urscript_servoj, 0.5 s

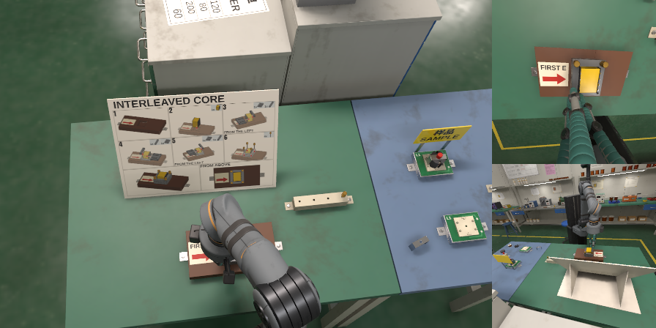R joints 34 -11 0 125 -18 64 -39, 416 -184 875, -1 -1 -100, 0 -100 1, 10. Torso joints 613. Base. Camera 211 92 2088, 23 -38 -89, -79 -61 5
servoj([0.5863, -0.1953, 0.0011, 2.1899, -0.3195, 1.1133, -0.6838])
rq_move(235)
set_torso([0.613])
set_base([0.000, 0.000, 0.0000])

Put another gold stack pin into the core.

servoj([0.5842, -0.1936, 0.0084, 2.2011, -0.3143, 1.0901, -0.6749])
rq_move(254)
